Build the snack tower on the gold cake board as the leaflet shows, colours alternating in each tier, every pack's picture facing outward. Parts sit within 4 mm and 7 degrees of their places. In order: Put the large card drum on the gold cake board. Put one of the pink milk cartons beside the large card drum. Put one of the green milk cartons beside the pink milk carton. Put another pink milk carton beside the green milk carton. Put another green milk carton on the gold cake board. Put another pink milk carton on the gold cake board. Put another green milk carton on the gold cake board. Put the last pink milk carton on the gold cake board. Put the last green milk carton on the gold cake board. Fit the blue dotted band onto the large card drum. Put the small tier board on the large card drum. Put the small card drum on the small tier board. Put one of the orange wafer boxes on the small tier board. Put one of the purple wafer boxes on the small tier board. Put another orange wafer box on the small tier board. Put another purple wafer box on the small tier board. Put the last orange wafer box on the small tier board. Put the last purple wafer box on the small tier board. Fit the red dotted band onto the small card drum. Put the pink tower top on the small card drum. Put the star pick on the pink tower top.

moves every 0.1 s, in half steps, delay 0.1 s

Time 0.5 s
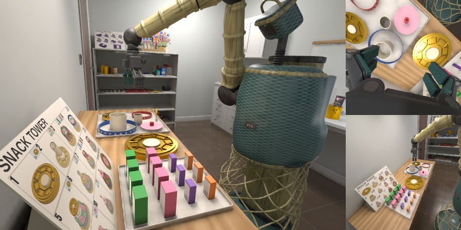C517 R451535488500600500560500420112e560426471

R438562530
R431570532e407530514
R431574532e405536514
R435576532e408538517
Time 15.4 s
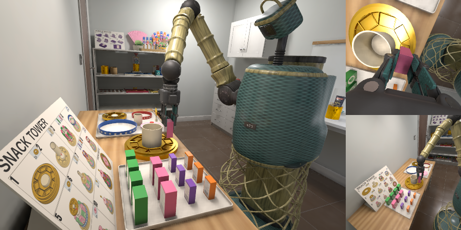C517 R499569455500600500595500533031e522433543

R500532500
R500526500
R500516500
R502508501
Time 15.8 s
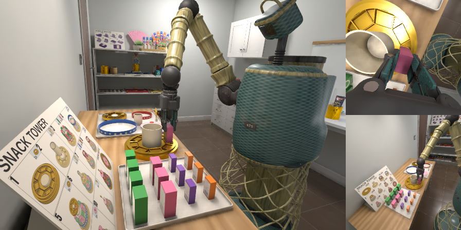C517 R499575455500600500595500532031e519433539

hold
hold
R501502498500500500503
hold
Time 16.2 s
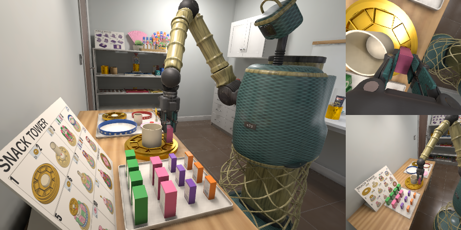C517 R499576456500600500595500533031e519433538

R501494498
R502480501
R501460498e510498533
R498440493
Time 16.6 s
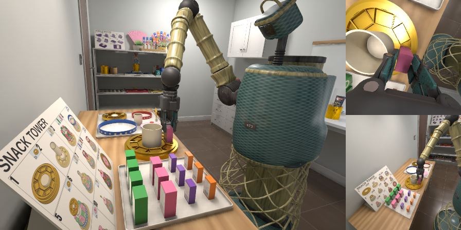C517 R499575455500600500595500532034e520433539

R487436475500500500503
R471446447
R458466421
R452490407
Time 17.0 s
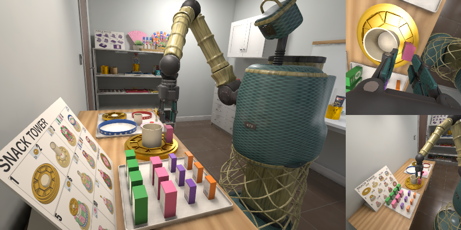C517 R496562450500600500595501533037e522432542

R450504402500502500503e457520411
R448510399
R448510401
R448508401
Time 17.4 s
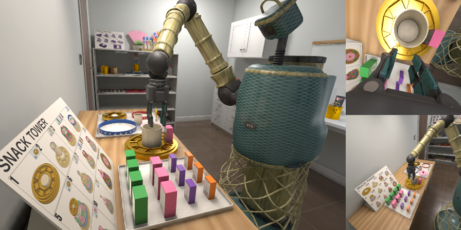C517 R486561429500600501595500532040e514436524

R448508401497500501504
R446508399
R450512406e468540423
R457516417e472542430
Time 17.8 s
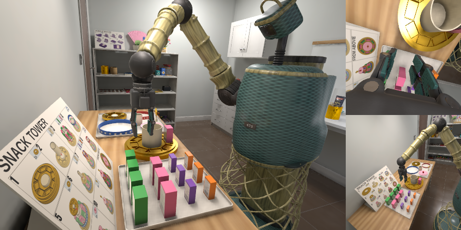C517 R474563408500600500595500532044e507443505

R470522444
R486524472
R496520492
R498512499
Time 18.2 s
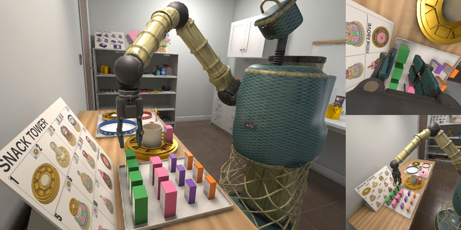C517 R468567395500600500595500532044e502450493

R498506499
R501502498500500500500
hold
hold
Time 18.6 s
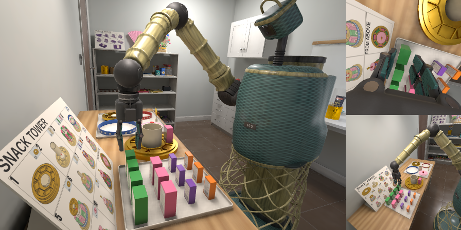C517 R467569395500600500595500532044e502451492

hold
R502508501
R502520501
R502536501
R501546503
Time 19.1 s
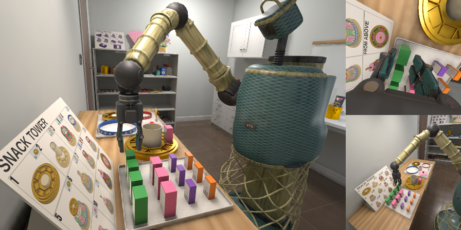C517 R468571395500600500595500532044e502451492

R499540502
R500524500
R500510500
R502504501
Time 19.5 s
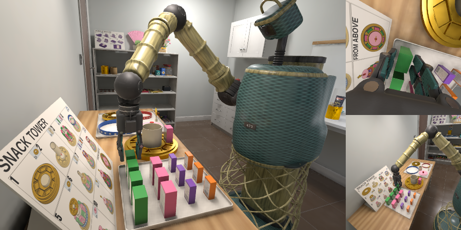C517 R467579395500600500595500532044e500454489

R500502500
hold
R501500498500498500485
hold
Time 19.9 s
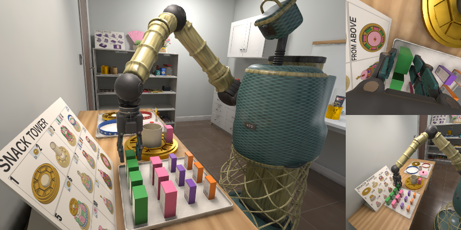C517 R467580395500600500595500532044e500454489

hold
hold
hold
hold
R500486500
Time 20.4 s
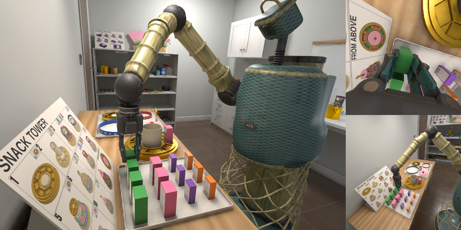C517 R467580395500600500595500533031e500454489

R501472503
R504452508500498500500
R507440519500494500500e511476539
R515438545500486500500e508470566
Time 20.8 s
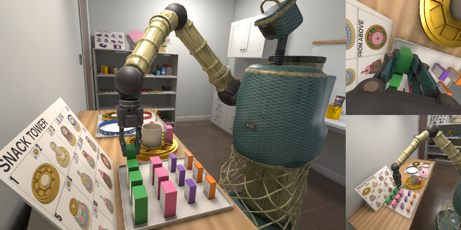C517 R468572396500600500594500534031e501452491

R523446572500478500500e509468589
R526454588500472500500e509472602
R529458593500472500500e510478606
R529460593502472501500
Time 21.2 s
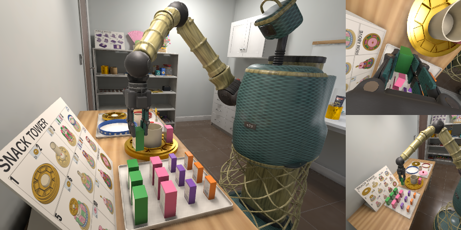C517 R473562412500600499587501549031e503446509

R531460594503470499500
R529460593501470498500
R526460595501470498500
R529460593502470501500
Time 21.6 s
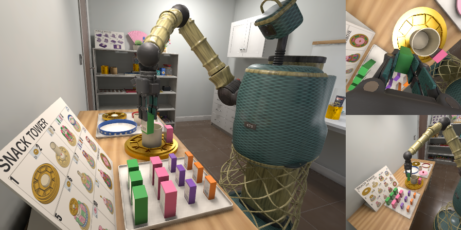C517 R479553432500600499574501567031e506442533

R531458594502470501500e522512616
R531458594503470499500e518522619
R527462593503472499500e517532617
R527472586503474499500e498558617
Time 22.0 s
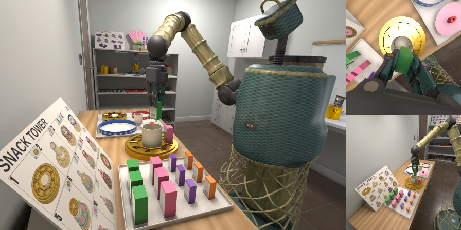C517 R485544452500600499558501582031e511445559

R524486575503476499500e474584614
R514520553501484498500e453594580
R507554530500490500500e443594547
R503574509e439588520
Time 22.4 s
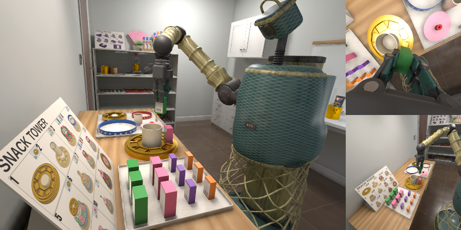C517 R489545466500600499545501589031e507461582

R502576501503500499500e449566502
R500576500e465540493
R503570499e476522490
R503550499
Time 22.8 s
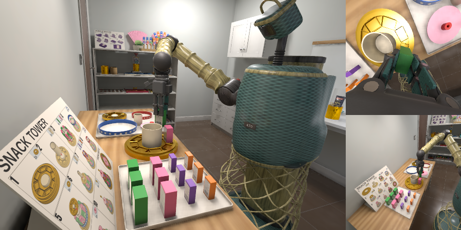C517 R489562467500600500544500590031e496475584

R500530500
R502514501
R502506501
R501502498
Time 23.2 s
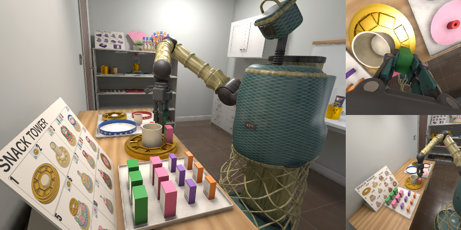C517 R489568467500600500544500590031e494477582

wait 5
R503498499
hold
hold
R500498500
